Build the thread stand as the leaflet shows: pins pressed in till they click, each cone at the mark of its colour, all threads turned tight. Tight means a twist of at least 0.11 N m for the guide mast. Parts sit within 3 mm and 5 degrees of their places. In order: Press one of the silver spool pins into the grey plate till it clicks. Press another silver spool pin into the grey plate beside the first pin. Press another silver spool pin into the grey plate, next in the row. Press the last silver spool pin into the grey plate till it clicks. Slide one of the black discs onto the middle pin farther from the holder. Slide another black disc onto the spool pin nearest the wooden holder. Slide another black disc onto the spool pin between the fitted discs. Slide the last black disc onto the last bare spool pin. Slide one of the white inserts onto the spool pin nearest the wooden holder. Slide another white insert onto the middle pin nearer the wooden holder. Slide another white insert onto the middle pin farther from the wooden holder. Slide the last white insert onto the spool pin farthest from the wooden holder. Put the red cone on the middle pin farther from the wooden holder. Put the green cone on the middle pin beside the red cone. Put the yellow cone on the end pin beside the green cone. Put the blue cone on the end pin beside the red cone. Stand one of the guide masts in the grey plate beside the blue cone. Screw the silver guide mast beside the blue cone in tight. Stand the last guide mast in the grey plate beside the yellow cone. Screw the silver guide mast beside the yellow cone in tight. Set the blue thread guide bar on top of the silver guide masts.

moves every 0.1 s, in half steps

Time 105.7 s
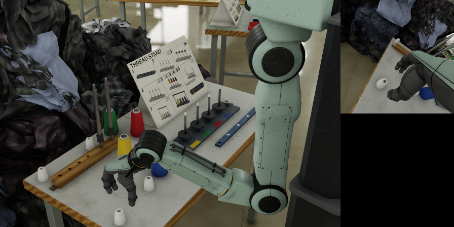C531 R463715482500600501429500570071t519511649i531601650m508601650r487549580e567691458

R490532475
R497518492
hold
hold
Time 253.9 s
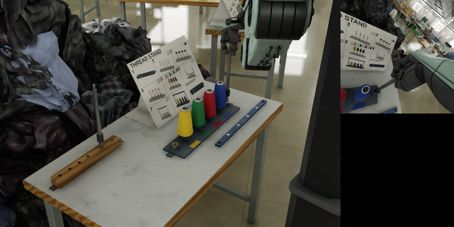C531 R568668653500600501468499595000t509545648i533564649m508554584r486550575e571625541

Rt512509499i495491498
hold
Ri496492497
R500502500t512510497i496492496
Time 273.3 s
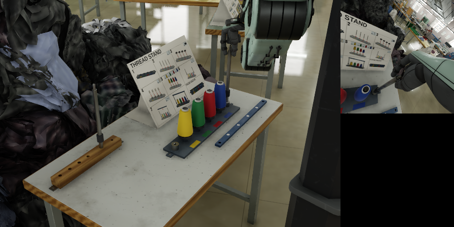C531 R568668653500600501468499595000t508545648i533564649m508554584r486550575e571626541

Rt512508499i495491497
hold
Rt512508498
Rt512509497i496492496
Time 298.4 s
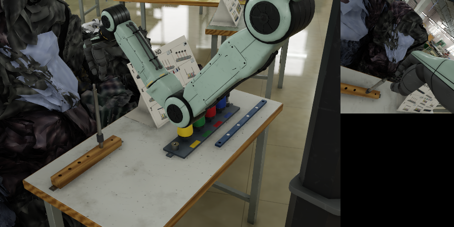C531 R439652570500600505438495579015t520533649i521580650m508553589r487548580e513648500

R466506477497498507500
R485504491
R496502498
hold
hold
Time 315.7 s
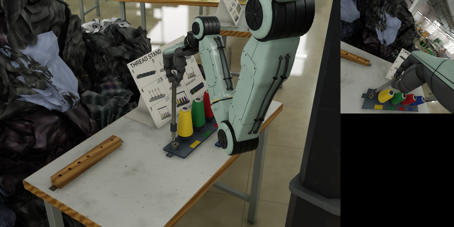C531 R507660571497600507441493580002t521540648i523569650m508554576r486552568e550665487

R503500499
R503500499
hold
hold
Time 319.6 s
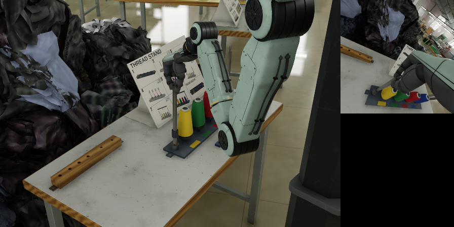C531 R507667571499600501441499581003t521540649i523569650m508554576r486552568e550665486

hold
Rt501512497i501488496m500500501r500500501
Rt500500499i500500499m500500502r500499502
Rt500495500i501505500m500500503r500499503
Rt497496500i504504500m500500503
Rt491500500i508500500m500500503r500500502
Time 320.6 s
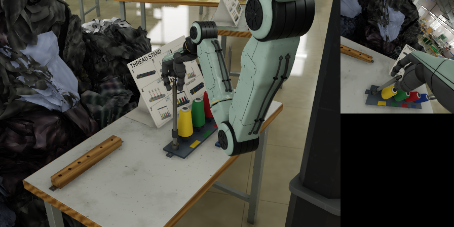C531 R507667571500600501441499580000t507542649i536567650m508554581r486551573e550665486

Rt510512498i493487496
Rt512508499i494491497
Rr500499501
Rt512508498m500500501
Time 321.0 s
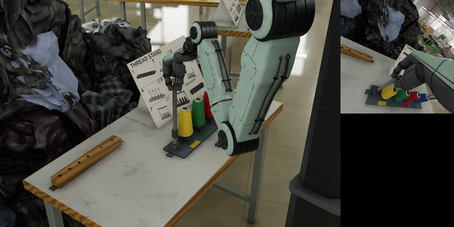C531 R507666571499600501441499580000t510544649i531564650m508554583r487551574e550665486

Rt512509498i496491496
Rt512510496i495491495
Rt513511496i495490495
Rt513513496i496489495
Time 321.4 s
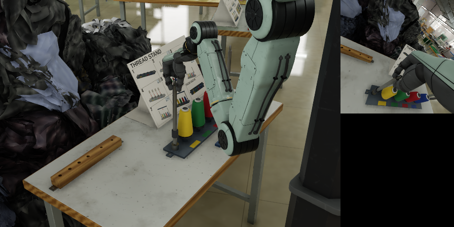C531 R507667571499600501441499580000t514541649i527567650m508554584r486550574e550665486

Rt512514496i497487495
Rt510515495
Rt505500500i497500500
Rt504498500i499502500
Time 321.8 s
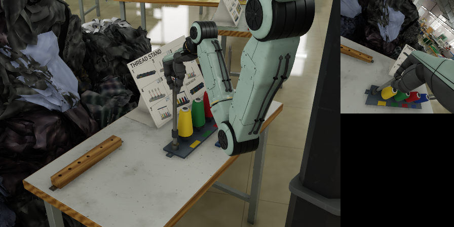C531 R507667571500600501441499580003t521539649i522569650m508554584r487550574e550665486

Rt502496500i499504500
Rt499497499i500503499
R500502500t493498499i506501499
Rt487503500i512498500
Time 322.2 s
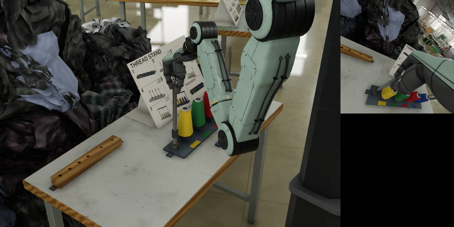C531 R507667571500600501441499580009t521536649i523573650m508554584r486550574e550665486

Rt485507500i513494500
Rt491508500i508493500r500500501
Rt500509499i501491498
Rt508511499i495488497
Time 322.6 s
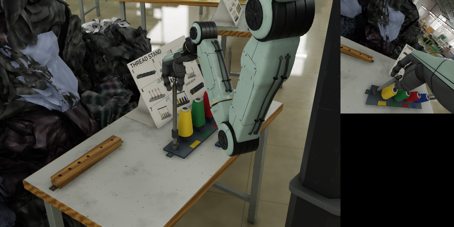C531 R507667571500600501441499580000t508544649i535565650m508554584r486550575e550665486

Rt511512498i493487496
Rt512508499i495492497
hold
Rt513508498i496492496
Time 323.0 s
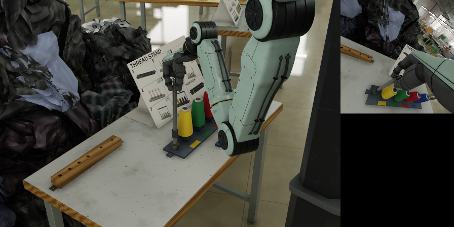C531 R507667571500600501441499580000t510544649i532563650m508554584r486550575e550665486

R500500500t513509497i495491496
Rt513510496i494491495
Rt513512495i495490495
Ri496489495
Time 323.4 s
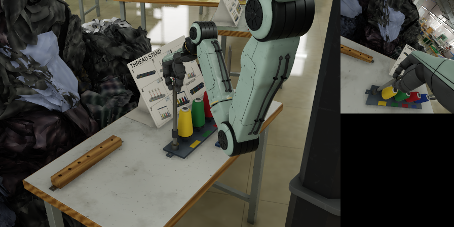C531 R507667571500600501441499580001t517540649i526567650m508554584r486550575e550665486

Rt509515495
hold
Rt501499500i498502500
Rt500495500i498505500
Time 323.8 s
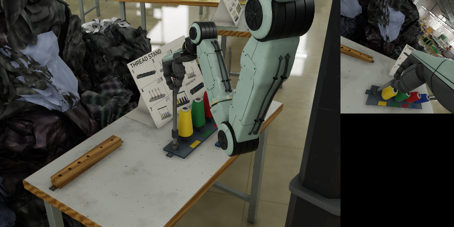C531 R507667571499600501441499580002t524540649i522569650m508554584r486550575e550665486

Ri499505500
Rt495497500i504503500
Rt489501500i510499500
Rt485505500i513495500
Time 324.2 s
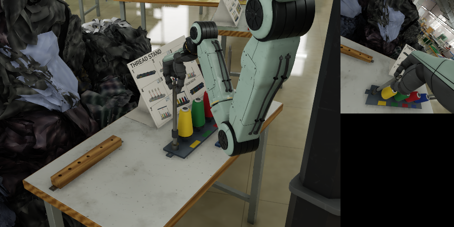C531 R507667571500600501441499581008t518536649i526573650m508554584r486550575e550665486

Rt488507500i511493500
Rt496508499i503492499
Rt505511499i496489498
Rt510513498i493487496
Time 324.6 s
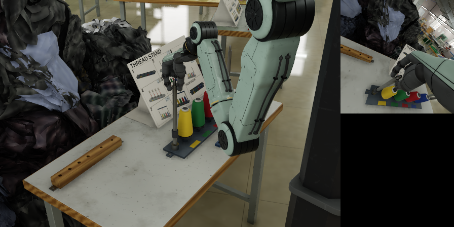C531 R507667571500600501441499581000t509544648i534564649m508554584r486550575e550665486

Rt512508499i495491497
hold
Rt512508498i496492496
Rt512509498i495491496
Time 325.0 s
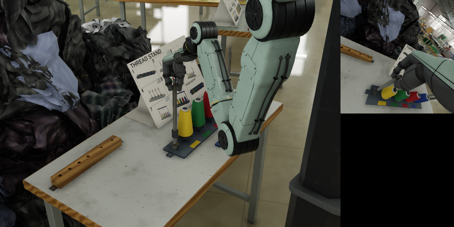C531 R507667571500600501441499580000t511544649i532564650m508554584r486550575e550665486

Rt513510497i495491496
Rt513511496i495490495
Ri495489495
Rt512514495
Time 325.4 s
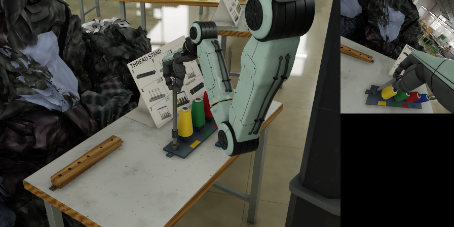C531 R507667571500600501441499580002t517540649i526568650m508554584r486550575e550665486

hold
Rt504500500i498501500
Rt502497500i498503500
Rt502495500i499504500
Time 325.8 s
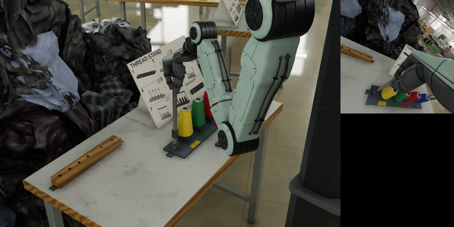C531 R507667571499600501441499580005t523539649i522571650m508554584r486550575e550665486

Rt498496499i501503499
Rt491499500i507501500
Rt486504500i512497500
Rt486508500i513493500
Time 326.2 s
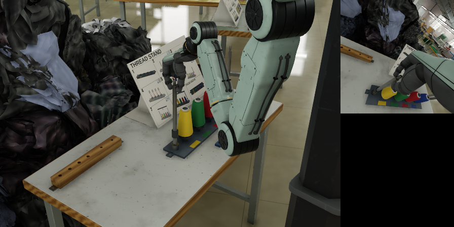C531 R507667571500600501441499580008t515536649i529572650m508554584r486550575e550665486

Rt493508500i507492500
Rt502510499i499491498
Rt509512498i494488496
Rt511512498i493487496
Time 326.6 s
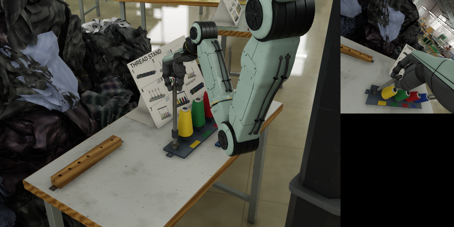C531 R507667571500600501441499581000t509545649i534563649m508554584r486550575e550665486

Rt511508499i495492497
Rt512508499
Rt513508498i496492496
Rt513509497i495491496
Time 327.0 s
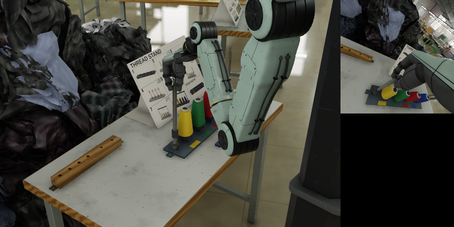C531 R507667571500600501441499580000t511544649i531564650m508554584r486550575e550665486

R500502500t514510496i495490495
Rt513512496i495489495
Rt512514495i496488495
hold
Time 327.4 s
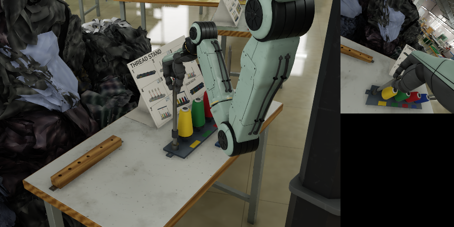C531 R507667571499600501441499580002t520540649i524568650m508554584r486550575e550665486

Rt507515495
Rt501498500i499503500
Rt500495500i499505500
Rt498495500
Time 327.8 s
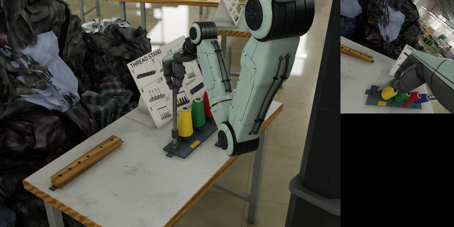C531 R507667571499600501441499580003t525539649i522570650m508554584r486550575e550665486

Rt493497500i505502500
Rt487502500i511498500
Rt485506500i513495500
Rt489508500i509493500
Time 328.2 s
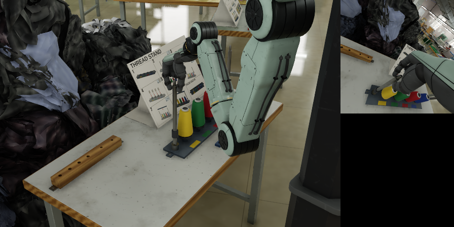C531 R507667571500600501441499581005t512538649i532571650m508554584r486550575e550665486

Rt498509500i502492499
Rt507511499i496489497
Rt511512498i493487496
Rt512508499i495491497
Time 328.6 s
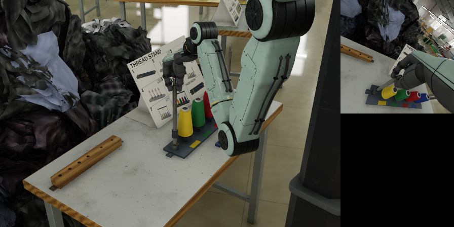C531 R507667571500600501441499580000t509545649i533563650m508554584r486550575e550665486

Ri496492497
Rt512508498i496492496
Rt513509497i495491496
Rt513510496i495490495
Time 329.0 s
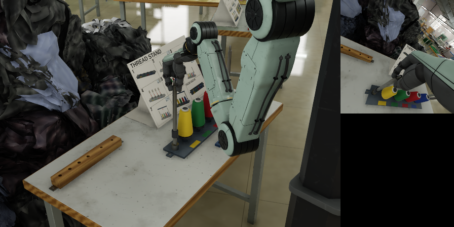C531 R507667571500600501441499580000t512543649i530565650m508554584r486550575e550665486

Rt513512496i495489495
Rt512513495i495489495
Rt511514495
Rt509515495
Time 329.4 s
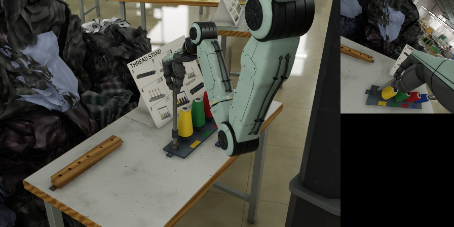C531 R507667571499600501441499580002t521540649i522569650m508554584r486550575e550665486

Rt503499500i499501500
Rt501496500i499504500
Rt500495500i500504500
Rt496496500i503503500
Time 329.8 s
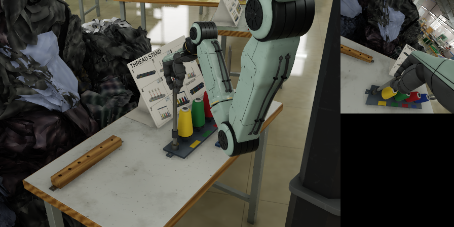C531 R507667571500600501441499580007t524537649i521572650m508554584r486550575e550665486

Rt490500500i509500500
Rt485505500i512496500
Rt487508500i512493500
Rt494508499i505492499
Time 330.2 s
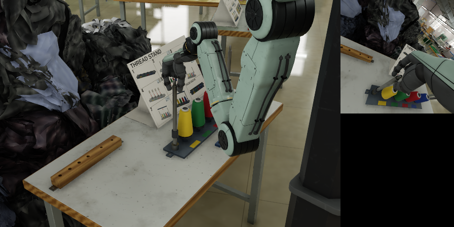C531 R507667571500600501441499580003t509540649i534570651m508554584r486550575e550665486

Rt504510499i498490498
Rt510512498i493487496
Rt512508499
Ri495492497
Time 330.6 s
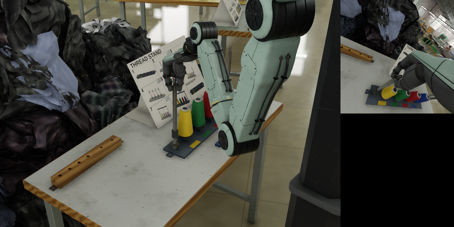C531 R507667571500600501441499580000t510545649i533563650m508554584r486550575e550665486

Rt512508498
Ri495491496
Rt512510497i495491495
Rt513511496i495490495
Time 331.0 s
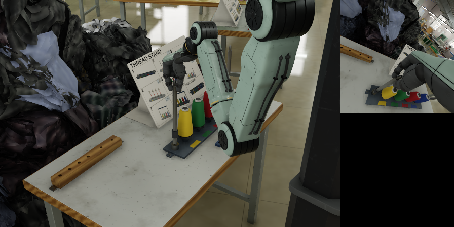C531 R507667571499600501441499580000t513542649i529566650m508554584r486550575e550665486

Rt513513496i496489495
Rt512514495i497488495
Ri498487495
Rt504500500i497500500
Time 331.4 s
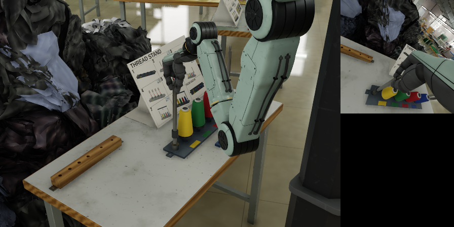C531 R507667571499600501441499580002t521540649i523569650m508554584r486550575e550665486

Rt502497500i498502500
Rt501495500i499504500
Rt499496499i501503499
Rt493498499i506501499
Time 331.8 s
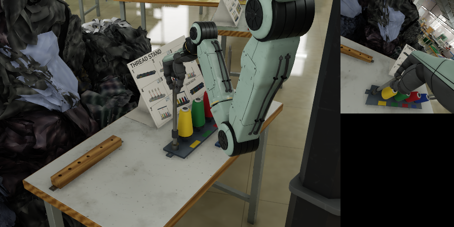C531 R507667571500600501441499580008t523536649i521572650m508554584r486550575e550665486

Rt487503500i512498500
Rt485507500i513494500
Rt491508500i508493500
Rt500510499i500491498
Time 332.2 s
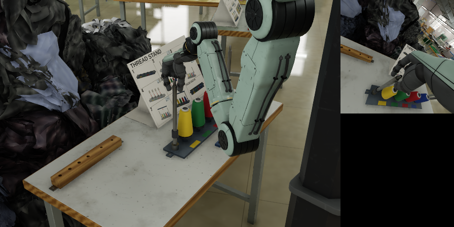C531 R507667571500600501441499580003t509540649i535569650m508554584r486550575e550665486

Rt508512499i494488497
Rt511512498i493487496
Rt512508499i496492497
Ri496492497
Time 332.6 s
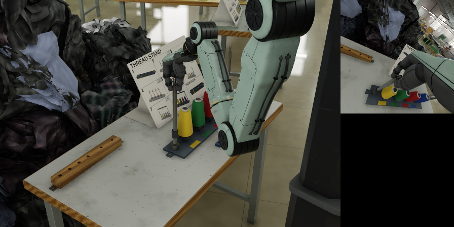C531 R507667571500600501441499580000t510545649i532563650m508554584r486550575e550665486

Rt512508498i495492496
R500502500t513509497
Rt513511496i495490495
Rt513512496i496489495
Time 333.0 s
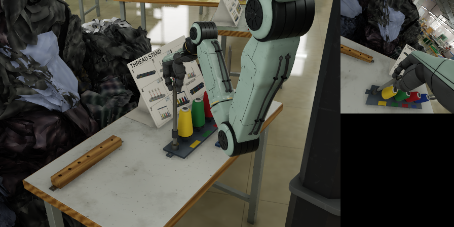C531 R507667571499600501441499580000t515541649i528566650m508554584r486550575e550665486

Rt511514495i496488495
Rt509515495
Rt507515495
Rt502499500i499502500
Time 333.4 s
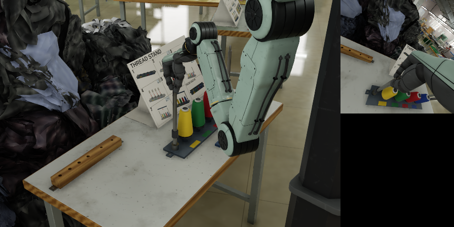C531 R507667571499600501441499580001t524541649i523568650m508554584r486550575e550665486

Rt500495500i498505500
Rt499495500i499505500
Rt494496500i503503500
Rt489501500i510499500
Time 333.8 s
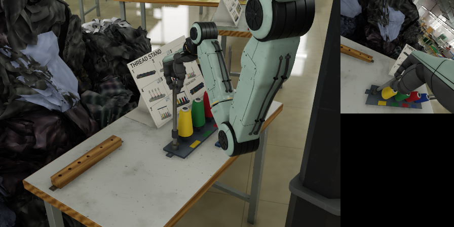C531 R507667571500600501441499581009t522536649i522573650m508554584r486550575e550665486

Rt485505500i513495500
Rt488507500i511493500
Rt496509499i503492499
Rt505511498i496489497
